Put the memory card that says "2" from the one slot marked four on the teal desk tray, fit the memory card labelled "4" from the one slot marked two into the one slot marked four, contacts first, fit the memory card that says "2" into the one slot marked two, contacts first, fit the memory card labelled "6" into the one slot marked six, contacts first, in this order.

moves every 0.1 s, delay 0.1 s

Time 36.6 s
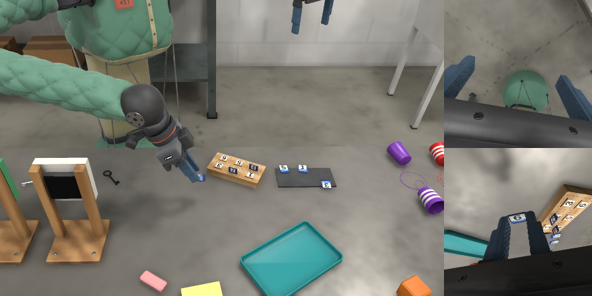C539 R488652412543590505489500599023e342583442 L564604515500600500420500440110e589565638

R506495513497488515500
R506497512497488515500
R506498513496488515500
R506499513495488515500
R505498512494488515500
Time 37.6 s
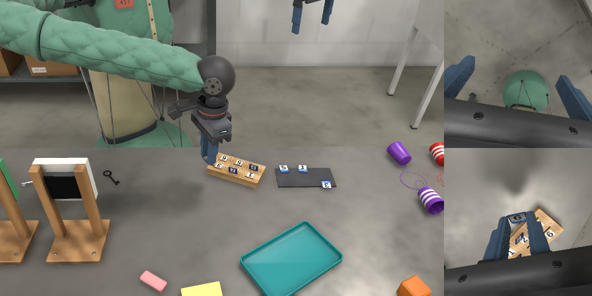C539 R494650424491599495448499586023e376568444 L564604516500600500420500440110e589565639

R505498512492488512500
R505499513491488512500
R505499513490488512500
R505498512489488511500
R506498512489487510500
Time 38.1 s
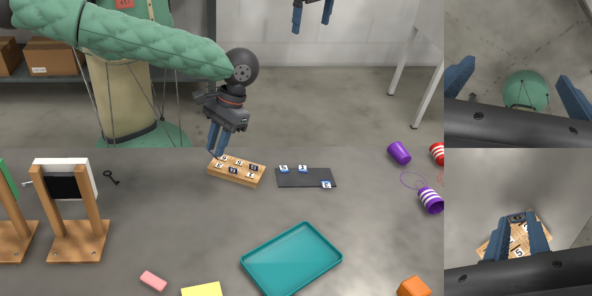C539 R497651431473593476431499572023e390562448 L564604516500600500420500440110e589565639

R505499512489487510500
R504499512489488509500
R505499512488488509500
R505501512488488508500
R505504512488489507500
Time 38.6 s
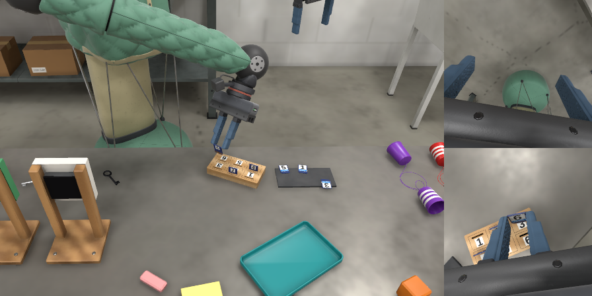C539 R501650437466580450416499555023e403556453 L564604516500600500420500440110e589565639

R504508511489490506500
R503513509491491505500e526504509
R502516506493493503500
R501514504
R499510502499499500500
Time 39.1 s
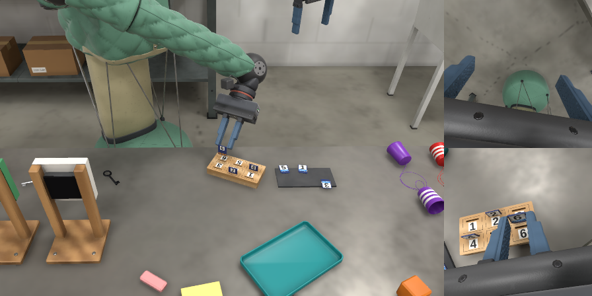C539 R503656442469566431408499540023e413554458 L564604516500600500420500440110e589565638

R499504500 L498498500
hold
hold
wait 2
R498499500
R497499500
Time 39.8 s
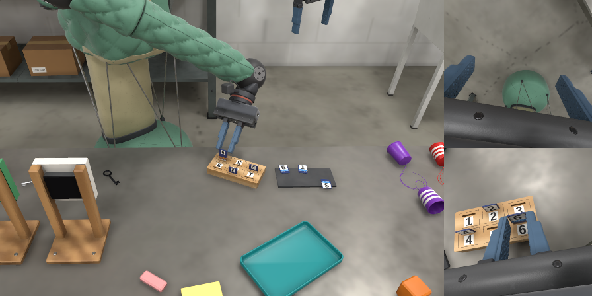C539 R503659442470565430408499539023e415556458 L564604516500600500420500440110e589565638

hold
hold
R499499500
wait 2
R499499500
R499500500
R499501500
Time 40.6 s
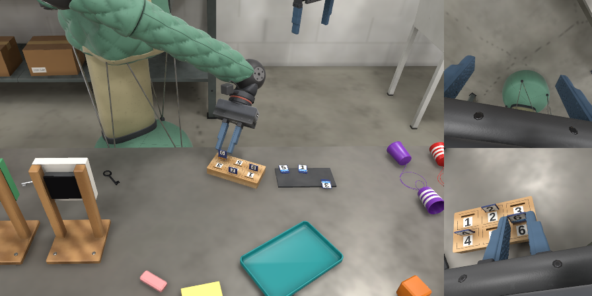C539 R503660442470565430408499539023e414556458 L564604516500600500420500440110e589565638

R499502500
R498502500
R498502500
hold
hold
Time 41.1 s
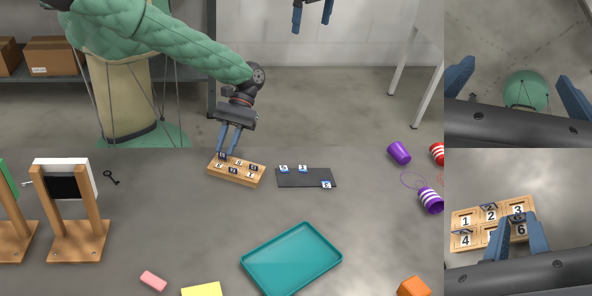C539 R503661442470565430408499539023e415557458 L564604516500600500420500440110e589565638

hold
R499500501
R498502501500500501500
R498504501
R499506500
R499505500
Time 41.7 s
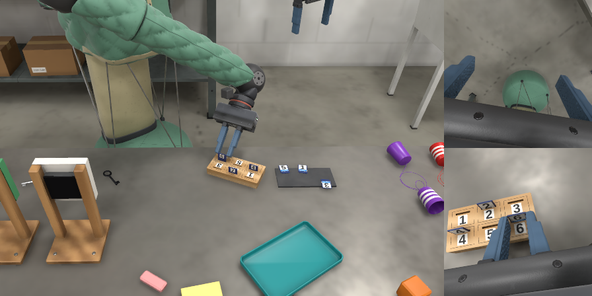C539 R503663442469565430408498539023e415557458 L564604516500600500420500440110e589565638

R499503501
R499501501
hold
hold
hold
R499500500501500500511
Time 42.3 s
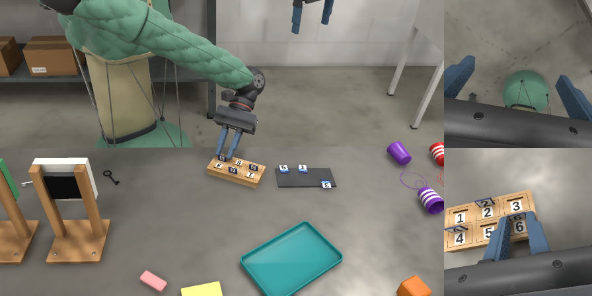C539 R503664442469564430408498539023e416559458 L564604516500600500420500440110e589565638

hold
hold
R498500500500500499500
hold
hold
R499499501
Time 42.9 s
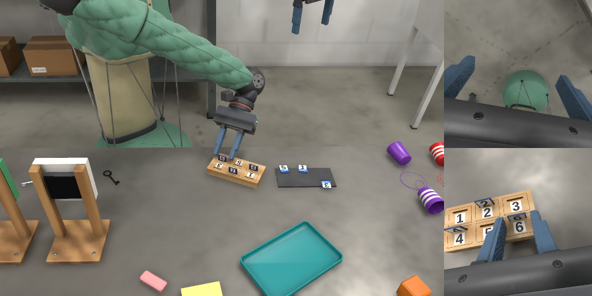C539 R503664442469565430408498539034e416559457 L564604516500600500420500440110e589565638

hold
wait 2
R498496500
R499493500
R499487500
R499483501
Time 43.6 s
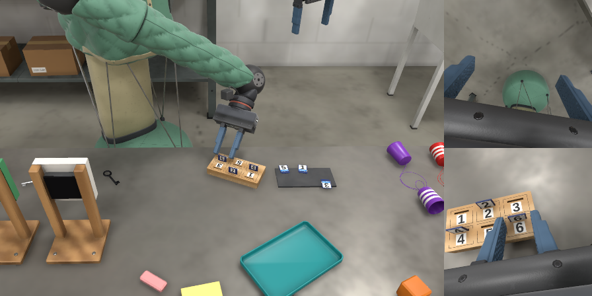C539 R503663442469565430408498539034e415558457 L564604516500600500420500440110e589565638

R497476501501500499500
R496471503503500499500
R491466507508500496500
R487464511512500494500
R484467513514500493500
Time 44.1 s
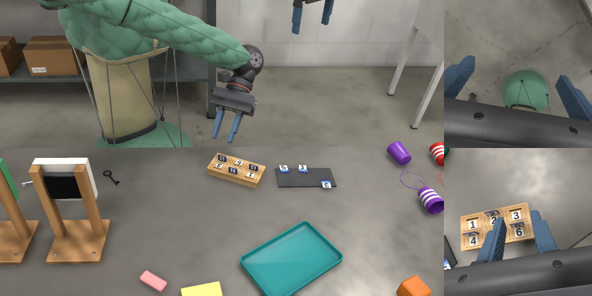C539 R501649444472571435408499539034e408551457 L564604516500600500420500440110e589565638

R485473513514500493500
R487482511512501494500e474500493
R489486509510501495500
R493489507507500497500
R495493504504500498500
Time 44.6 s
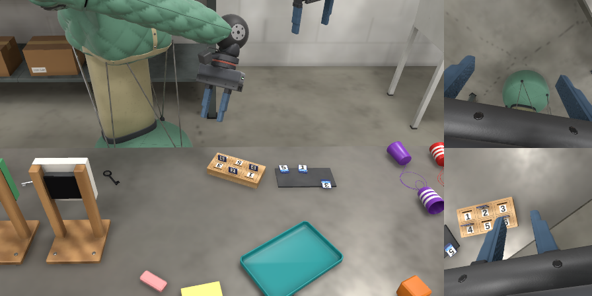C539 R495638450480585452408500539034e390547453 L564604516500600500420500440110e589565638

R497497502
hold
hold
hold
hold
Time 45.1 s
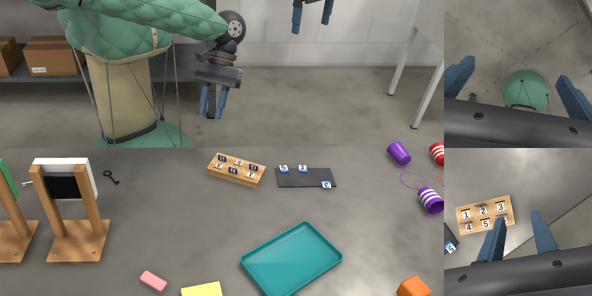C539 R494638450481587454408500539034e387547452 L564604516500600500420500440110e589565638

hold
hold
hold
hold
hold
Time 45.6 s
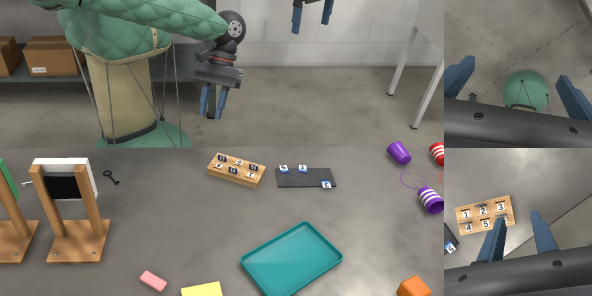C539 R494638450480587454408500539034e387547452 L564604516500600500420500440110e589565638

done
